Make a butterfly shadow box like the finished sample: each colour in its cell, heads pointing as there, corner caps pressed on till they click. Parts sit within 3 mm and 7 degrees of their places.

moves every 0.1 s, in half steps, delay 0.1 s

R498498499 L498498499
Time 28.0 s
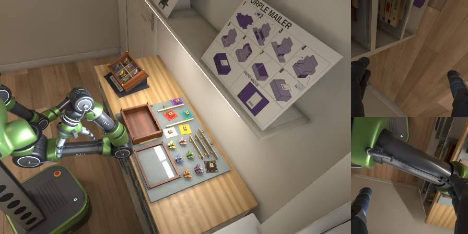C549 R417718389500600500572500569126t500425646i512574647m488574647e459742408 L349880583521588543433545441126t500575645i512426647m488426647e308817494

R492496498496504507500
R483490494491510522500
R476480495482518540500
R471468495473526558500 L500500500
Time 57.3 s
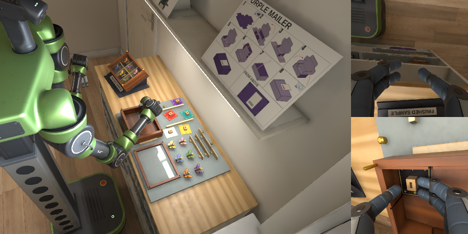C549 R478783503482592534538538416028t500477645i512522647m488521647e450744395 L377772545500600500458500591029t500523646i512478647m488478647e383753451

R536440473489500495500
R558444460484500492500
R581456447477500488500
R592472437473500486500
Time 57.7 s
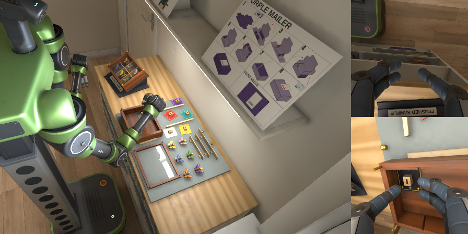C549 R484774498485595528539532414028t500477645i512522647m488522647e453743396 L377772545500600500458500591029t500523646i512478647m488478647e383753451

R598488431471502486500
R600498430471502486500
R600508431471502486500
R600514431471500486500
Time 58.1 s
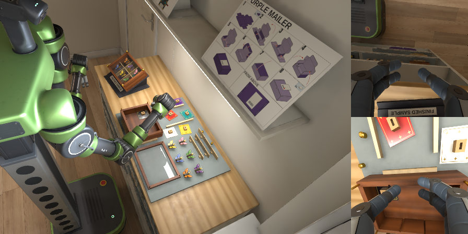C549 R501772487493599513540514410028t500477645i512522647m488522647e459740398 L377772545500600500458500591029t500523646i512478647m488478647e383753451

R596524434471500486500
R590532438473500486500
R570538450479500489500
R547536465486500493500
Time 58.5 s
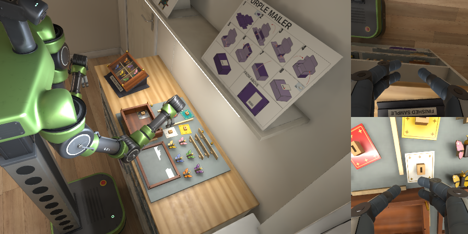C549 R517776476501600497540497409028t500477645i512522647m488522647e466737399 L377772545500600500458500591029t500523646i512478647m488478647e383753451

R525524481
hold
R502502496
R499500497
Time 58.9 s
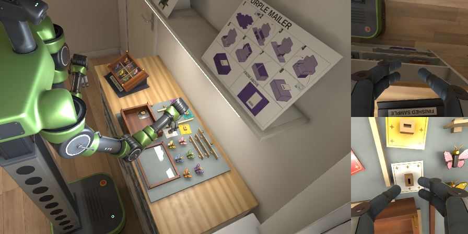C549 R522780473503600492540491409028t500477645i512522647m488522647e468735400 L377772545500600500458500591029t500523646i512478647m488478647e383753451

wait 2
R498514495501502498500
R498528495
R497536492
R498534495
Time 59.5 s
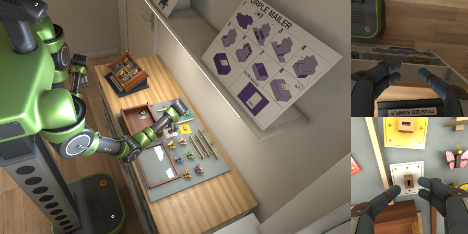C549 R522783472504600492540491409028t500477645i512522647m488522647e468736399 L377772545500600500458500591029t500523646i512478647m488478647e383753451

R500532496
R499528497
R499518497
hold
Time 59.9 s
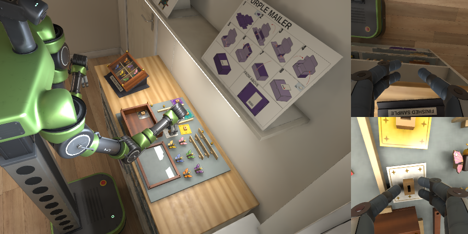C549 R522789472504600492539491409028t500477645i512522647m488522647e467737398 L377772545500600500458500591029t500523646i512478647m488478647e383753451

R498502499
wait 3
Rt500504500i500495500m500495500
hold
Rt500504500i500495500m500495500
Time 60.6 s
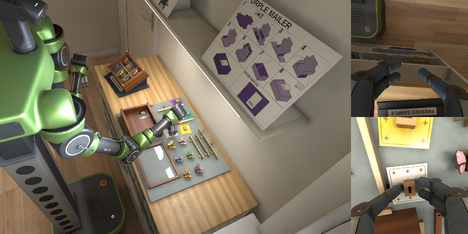C549 R522789472504600492539492409026t500478645i512521647m488521647e467737398 L377772545500600500458500591029t500523646i512478647m488478647e383753451

Rt500504500i500495500m500494500
Rt500504500i500495500m500494500
Rt500504501i500495500m500499500
R499500497t500501500i500498499m500497499
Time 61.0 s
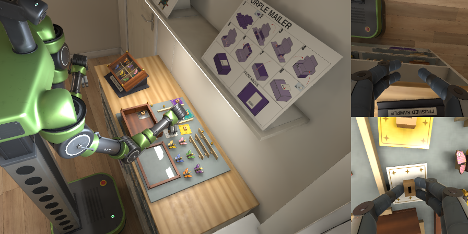C549 R522790472504600492539491409016t500483645i512516647m488516647e467737398 L377772545500600500458500591029t500523646i512478647m488478647e383753451

Rt500505498i500495498m500494498
Rt500508496i500492497m500491497
Rt500510496i500491497m500490496
R499496497t500510496i500491497m500490496
R499488497
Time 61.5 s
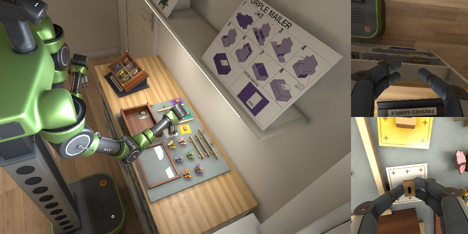C549 R522790472504600492539491409013t500484645i512515647m488514647e467737398 L377772545500600500458500591029t500523646i512478647m488478647e383753451

R499470497
R498446499
R498422499
R498400499
